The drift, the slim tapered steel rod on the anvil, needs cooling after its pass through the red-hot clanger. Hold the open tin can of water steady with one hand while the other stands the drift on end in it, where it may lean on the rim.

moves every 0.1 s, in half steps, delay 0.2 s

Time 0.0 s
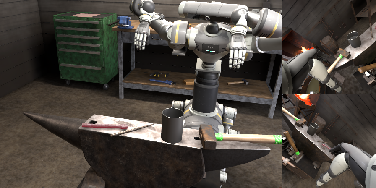C524 R506578574500600500473500404081t513490603i518589604m503590605r489590602l476588586e496542673 L596580512500600500527500596080t513510603i518411604m503410605r489410602l476412586e679556525

hold
Lt500501500i500498500
Lt500507497i500492496m500495498r500498499
Lt500514493i500488493m500490494r500492496l499496497
Lt499517489i500483489m500482488r500486492l499491493
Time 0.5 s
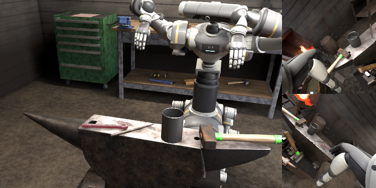C524 R506578574500600500473500404081t513490603i518589604m503590605r489590602l476588586e496542673 L596580512500600500527500596080t513512603i518410604m503410605r489410602l476412586e679556525

Lt499515488i500484488m500487490r500485490l498485486
Lt499508492m500491493
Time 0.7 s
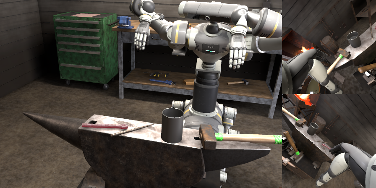C524 R506578574500600500473500404081t513490603i518589604m503590605r489590602l476588586e496542673 L596580512500600500527500596080t513522598i518402600m503401600r489403599l476410584e679556525

Lt501504495i500493493m500494495r500494495l499491491
Li500497496r500495495
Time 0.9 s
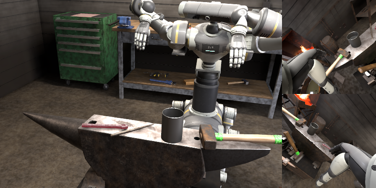C524 R506578574500600500473500404081t513490603i518589604m503590605r489590602l476588586e496542673 L596580512500600500527500596080t512530591i518393593m503394594r489394592l475401577e679556525

Lt501501499l499497497
Rm500499500 Ll499497496
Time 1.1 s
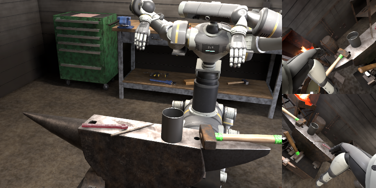C524 R506578574500600500473500404081t513490603i518589604m503590605r489590602l476588586e496542673 L596580512500600500527500596080t513531589i518390590m503390591r489392590l475398574e679556525

Ri498500500m500484499r500491501l500498501 Ll499497496
Ri496500500m500463488r500464495l502480506
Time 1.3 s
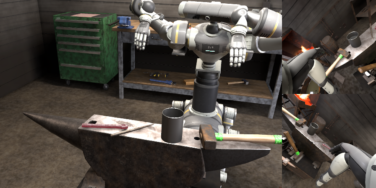C524 R506578574500600500473500404081t513490603i518589604m503589605r489590602l476588586e496542673 L596580512500600500527500596080t513531589i518390590m503389591r489390588l475397573e679556525

Ri496500500m501452468r502446473l505455497
Ri497500500m502463463r502455456l506448474
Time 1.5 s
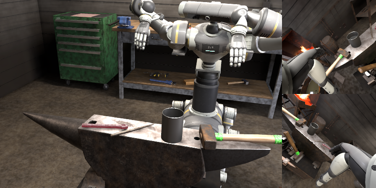C524 R506578574500600500473500404079t513490603i516589604m503573604r489578603l477583588e496542673 L596580512500600500527500596080t513531589i518390590m503389591r489389588l475397572e679556525

Rm502483472l504465460
Rr501496480
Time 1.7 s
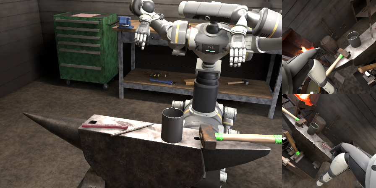C524 R506578574500600500473500404063t513490603i514589604m504541578r491537579l480545584e496542673 L596580512500600500527500596080t513531589i518390590m503389591r489389588l475396572e679556525

Rm500498494l500499487
Rm500500496r500501495l500501495 Ll500499500
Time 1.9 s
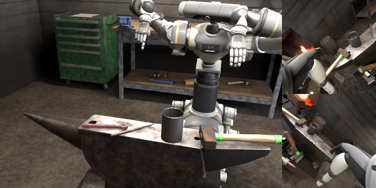C524 R506578574500600500473500404061t513489603i513589604m505537567r491533560l482532555e496542673 L596580512500600500527500596080t513531589i518390590m503389591r489389588l475396572e679556525

R497506490500498500500t500503501i500497501 L495504497500498503500t500497503i500504503m500504503r500503503l501504505
R492518471500494500500t500507501i500493501 L487510490500496510500t500496504i500505504m500505504r500505504
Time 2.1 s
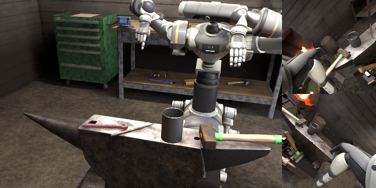C524 R506578574500600500473500404061t513489603i513589604m505536564r492533558l482532552e496542673 L596580512500600500527500596080t513531589i518390590m503389591r489389588l475396571e679556525

R484532448500488500500t500509499i500490498 L479520481503494516500t500496504m500505504
R478544428500484500500t500511494i500490493 L470528473502492522500t500497503i500503503m500504504r500505504l501503503
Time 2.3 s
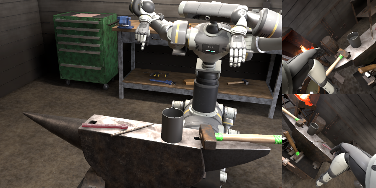C524 R506579571500600500475500403057t513492604i513586605m505537563r492534556l482533550e493542670 L595581511497600500526501597080t513529591i518393592m503392593r489392590l475399575e679557524

R475548418500482500500t500511489i500490489 L465532469500490526500t500498502i500503503m500504504r500504504
R475552415500480500500t500511488i500491489 L463534470501490527500t500498501i500504503m500504503r500504503
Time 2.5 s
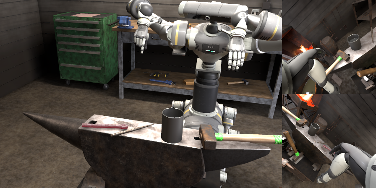C524 R504584564500600500481500402045t513499603i513577603m505537563r492534555l482533550e488543663 L592584508489599501523502597080t513527593i518395594m503395595r489394592l476400576e679560523

R475550418498480501500t500510491i500490493 L465534472501490527500t500498501i500504503r500503502
R475548420498482501500t501510495i501490496e464524424 L466532473501490527500t500496502m500502501
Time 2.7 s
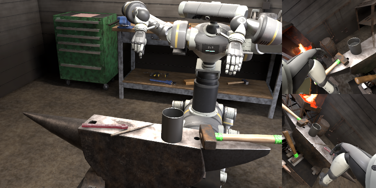C524 R501589555500600501488501401035t513507595i513571595m505537563r492534555l482533550e481546653 L587587505480598500519504598080t513526594i518397595m503397597r489397594l476402577e679564522

R476548422499482498500t501510498i501490499e482494427 L466530473501490527500
R477548421499482498500t501505500i501495500e491480422 L467530472503492526500t500499500
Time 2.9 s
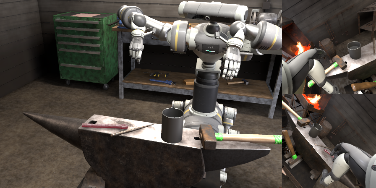C524 R498594546500600501495501400026t513512591i513565592m505537563r492534555l482533550e477549645 L583591502470595500515505599080t513524595i517399597m503398598r489398595l476402578e678568522

R476548419498482501500t500502500i500495500e496478416 L466532471502492524500t500502499
R475550418498480501500e498484412 L463534470500490526500t500500501
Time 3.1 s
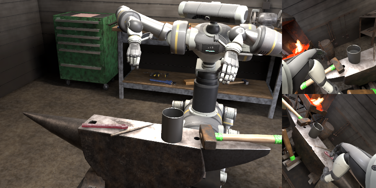C524 R496599538500600501501501400018t514518591i514560591m505537563r492534555l482533550e476547637 L579594499461592500511505599080t513522596i517400597m503399598r489399595l476402578e677572521

R475552415498480501500i500497500 L462536472501490527500
R474552413500480500500t500503500 L463536470503490529500
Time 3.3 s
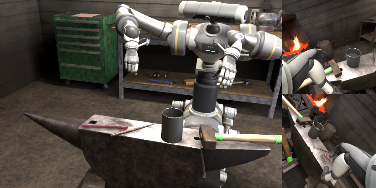C524 R493605529500600501509501400017t514518591i514558591m505537563r492534555l482533550e476545627 L575597496453588498507506600080t513524596i517400597m503399598r489399595l476402578e676576520

R475550415499480498500t500504500 L463534470501488527500t500499500
R477550414497480500500 L463534470501488527500e485540497
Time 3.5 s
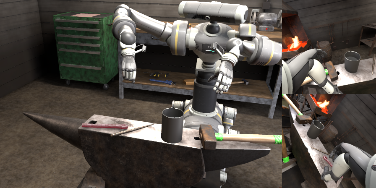C524 R490610520500600501516501401016t514518591i514557592m505537563r492534555l482533550e476546617 L571601493444583497503505600080t513522597i517400597m503399598r489399595l476402578e675581520

R475550415498480501500t500502499i500497499m500500499 L463534473501490527500
R475550415498480501500t500499500i500499500 L465536472501490527500
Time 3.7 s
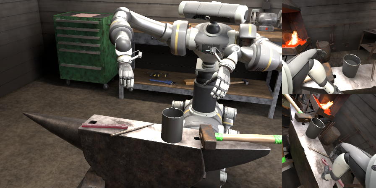C524 R488616511500600500523500403014t514521591i514557592m505537563r492534555l482533550e477549607 L567604489436577495498505600080t513522597i517400597m503399598r489399595l476402578e673585519

R474552413500480500500t500499500 L462536472501490527500
R474552413500482500500t501501500i500501500 L462536472501490527500
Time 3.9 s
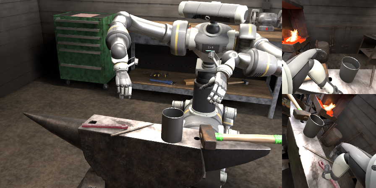C524 R485621501500600500530500405012t514521590i514555591m505537562r492534555l482533550e478555597 L563608486429570493494504600080t513522597i517400597m503399598r489399595l476402578e671590519

R476550419498482501500i500501500m500500501 L465534472501490527500
R479542432497484500500 L470528475500492523500
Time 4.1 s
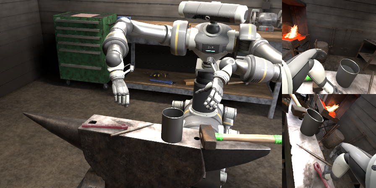C524 R482626492500600501537501407013t514521590i514556592m505537562r492534555l482533550e481562587 L558611483423563491490503599080t513522597i517400597m503399598r489399595l476402578e668596520

R482534445497488500500 L475522482499494518500
R487524459498492501500 L482516487501494514500e485522504
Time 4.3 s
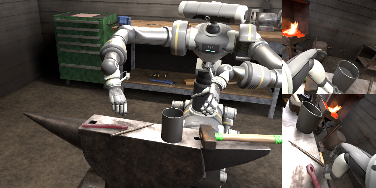C524 R480631484500600500543500410012t515522590i514556591m505537563r492534555l482533550e485569578 L555614480418556488487501599080t513522597i517400597m503399598r489399595l476402578e665601520

R493516472501494502500 L488512492500496510500
R494508487500496500500
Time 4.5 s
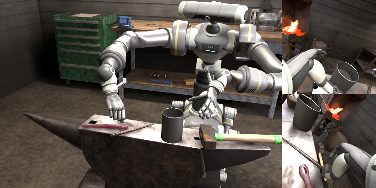C524 R479634480500600500546500411012t515522590i514556591m505537563r492534555l482533550e489574572 L553616479415552487485500599080t513522597i517400597m503399598r489399595l476402578e663604521

R497504497
hold
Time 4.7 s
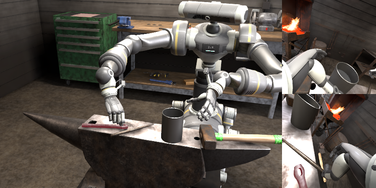C524 R479635478500600500547500412012t515522590i514556591m505537563r492534555l482533550e491576568 L552617478414550486484500599080t513522597i517400597m503399598r489399595l476402578e663605521

hold
R498514501 L488508497
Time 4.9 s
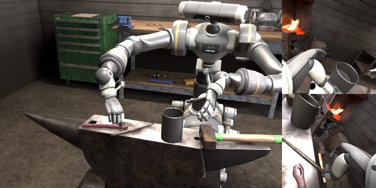C524 R479635478500600500548500412012t515522590i514556591m505537563r492534555l482533550e491576569 L552616478414550486484500599080t513522597i517400597m503399598r489399595l476402578e663605521

R498528504 L473516496
R498540504500502500500 L461522496
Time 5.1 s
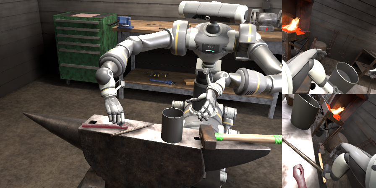C524 R479636478500600500547500412012t515522590i514556591m505537563r492534555l482533550e491577569 L551617478414550486484500599080t513522597i517400597m503399598r489399595l476402578e662605521

R498542504 L458524495
R500540503 L455524495e455510498
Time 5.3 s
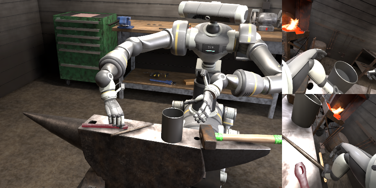C524 R478640479500600500547500412012t515522590i514556591m505537563r492534555l482533550e491579569 L547619477415550486484500599080t513522597i517400597m503399598r489399595l476402578e658607521

R500536503 L455524495e456508499
R501526502 L461520496e460508501
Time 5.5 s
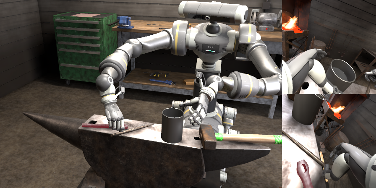C524 R478645479500600500547500412012t515522590i514556591m505537563r492534555l482533550e491581569 L542622477415550486484500599080t513522597i517400597m503399598r489399595l476402578e653608521

R500518503 L469518497e467508503
R500512500 L478514498
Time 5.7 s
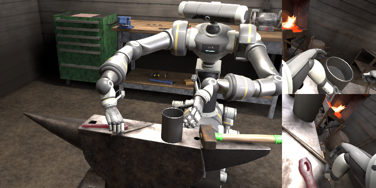C524 R478648479500600500547500412012t515522590i514556591m505537563r492534555l482533550e492583568 L538624476415550486484500599080t513522597i517400597m503399598r489399595l476402578e649609521

R500512500 L483512498
R500508500 L492506499
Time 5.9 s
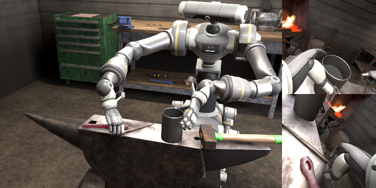C524 R478649479500600500547500412012t515522590i514556591m505537563r492534555l482533550e492584568 L535626476414550486484500599080t513522597i517400597m503399598r489399595l476402578e646610521

L497500500
hold
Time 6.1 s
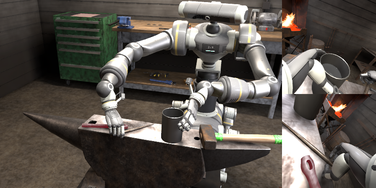C524 R478650479500600500547500412012t515522590i514556591m505537563r492534555l482533550e492585568 L534627476415550486484500599080t513522597i517400597m503399598r489399595l476402578e645610521

hold
Rt500501501i500498500
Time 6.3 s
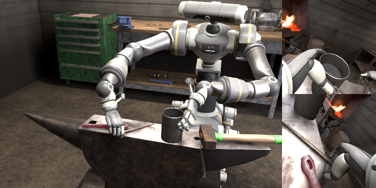C524 R478650479500600500547500412012t515523590i514556591m505537563r492534555l482533550e492585568 L534626476415550486484500599080t513522597i517400597m503399598r489399595l476402578e645610521

Rt500504500i501495500
hold
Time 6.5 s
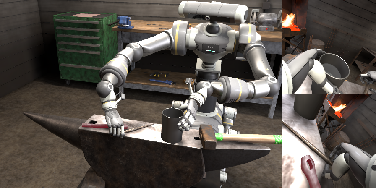C524 R478650479500600500547500412012t515523590i514556591m505537563r492534555l482533550e492585568 L534627476415550486484500599080t513522597i517400597m503399598r489399595l476402578e645610521

Rt500504500i501495500
Ri500495500
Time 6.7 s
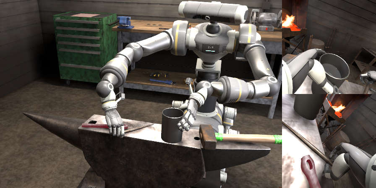C524 R478650479500600500547500412007t515525590i515553592m505537563r492534555l482533550e492585568 L534627476415550486484500599080t513522597i517400597m503399598r489399595l476402578e645610521

Ri500495500
Rt500502500i500495500
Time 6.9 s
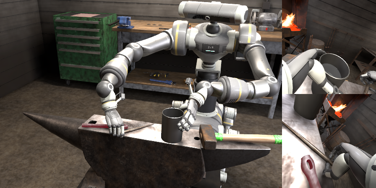C524 R478650479500600500547500412005t515527590i515550592m505537563r492534555l482533550e492585568 L534627476415550486484500599080t513522597i517400597m503399598r489399595l476402578e645610521

Rt500500499i500498499m500500499
Rt500504498i501495497m500500497r500500498l501500498
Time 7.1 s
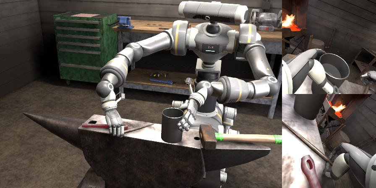C524 R478650479500600500547500412004t515527590i515549592m505537563r492534555l482533550e492585568 L534626476415550486484500599080t513522597i517400597m503399598r489399595l476402578e645610521

Rt501509496i502491494
Rm500500497r500500497
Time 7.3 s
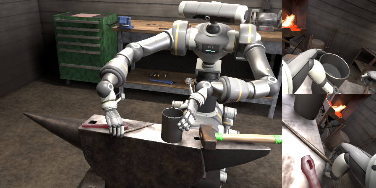C524 R478650479500600500547500412004t515527590i515548592m505537562r492534555l482533550e492585568 L534627476415550486484500599080t513522597i517400597m503399598r489399595l476402578e645610521

Rt501511496i502490495m500500497l501500498
Rr500500498
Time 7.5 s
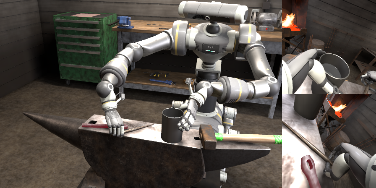C524 R478650479500600500547500412002t515528589i516547591m505537560r492534553l482533548e492585568 L534627476415550486484500599080t513522597i517400597m503399598r489399595l476402578e645610521

Rm500500497r500500498l500500498
Rr500500498l500500498
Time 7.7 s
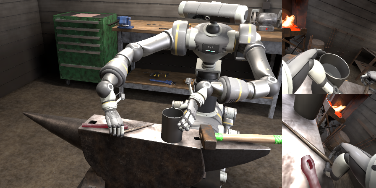C524 R478650479500600500547500412002t515528590i516547592m505537558r492534552l483533547e492585568 L534626476415550486484500599080t513522597i517400597m503399598r489399595l476402578e645610521

R498498501 Lt500499501i500502501m500502501r500501501l500502501
R498482501m500500498r500500498l500500498 Lt500495503i500505503m500505503r500505503l500505504
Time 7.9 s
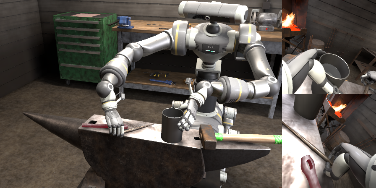C524 R478650479500600500547500412002t515528590i516547592m505537556r492534551l482533546e492585568 L534626476415550486484500599080t513522597i517400597m503399598r489399595l476402578e645610521

R500462500 Lt500492505i500509505m500508505r500508505l500507506
R502438496498500501500 Lt500489506i500510506m500510506r500510506l500509507
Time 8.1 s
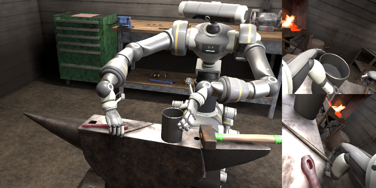C524 R478649479500600500547500412001t515528590i516547592m505537556r492534550l482533545e492584568 L534627476415550486484500599080t513521598i517401598m503401599r489400596l476404579e645610521

R502420490497498505500i502489493m500500498r500501498l500501499 Li500510505m500511504r500511504l500509506
R503406485495496509500 Lt500501499i500511503m500512502r500511502l500509506
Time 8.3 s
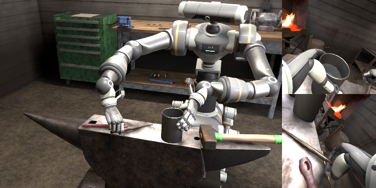C524 R478643479500600499547500412002t515528590i516547592m505537555r492534549l482533544e491580569 L534626476415550486484500599080t512515601i517407602m503406603r490406600l476408583e645610521

R504398479493494511500 Lt501508496i500499500m500511501r500511501l500508504
R506394475492492512500 Li500497499m500506500r500506500
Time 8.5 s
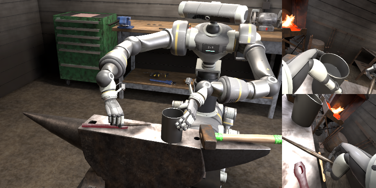C524 R478633477496600497548499412001t514528590i515547592m506537553r492534548l482534544e490574570 L534626476415550486484501599080t512514602i518411604m503414605r490413602l476414587e645610521

R506394472492492512500 Lt500501499i500504501m500500501r500506500l500504502
R509396473490492513500t502510495m500501500r500501499l500501499 Lt500489504i500510502m500501500r500503500
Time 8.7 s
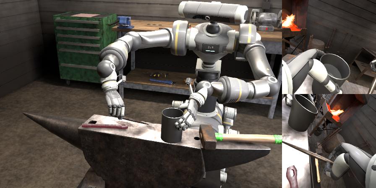C524 R479622475492599494550499414001t514528590i515547592m506537553r492535548l482534543e491569570 L534626476415550486484500599080t513519599i518410604m503418605r490419602l476419589e645610521

R514396473488492514500 Lt500484505i500512502m500502500
R527400473488490517500e517462492 Li500507501r500502501
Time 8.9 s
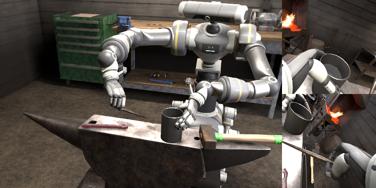C524 R479611472488599490553498415002t514528590i515547592m506537553r492535548l482534543e493564568 L534627476415550486484500599080t513517600i517416605m503417606r490420602l476420590e645610521

R542404472487490518500e511478494 Lt500490503i500506501m500502500r500503501
R557416472485490520500e506482501 Lt500492502i500508501m500503500l500501500
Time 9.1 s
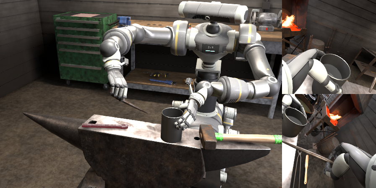C524 R482600469482597485556498417002t515528590i515547592m506538553r492536547l482535543e495560568 L534627476415550486484500599080t513511602i517417605m503417605r490420602l476421590e645610521

R570428475486488521500e504488499 Lt500493502r500503500
R576446480486488521500e501488502
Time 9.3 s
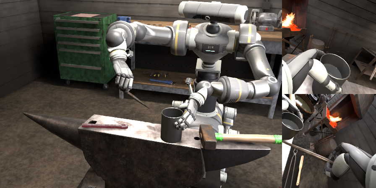C524 R487590465476595479559497419002t515528590i515547592m506538553r492536547l482535543e496558568 L534627476415550486484501599080t513511603i518417605m503417605r490420602l476421590e645610521

R576466483487490518500e500494500
R567474487488492514500e499510498
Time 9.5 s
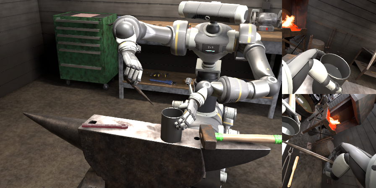C524 R495584463469591473563499422002t515528590i515547592m506538553r492536547l482535543e496557568 L534627476414550486484501599080t513511603i518417605m503417605r490420602l477422590e645610521

R543484493493496508500e500516497
R516496497497498503500e499506498
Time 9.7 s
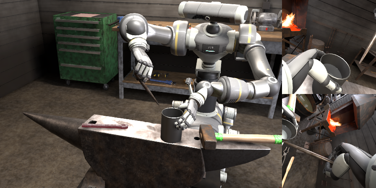C524 R503581462465588468566499424002t515528590i515547592m506538553r492536547l482535542e496557567 L534627476415550486484501599080t513511603i518417605m503417605r490420602l477422590e645610521

hold
hold
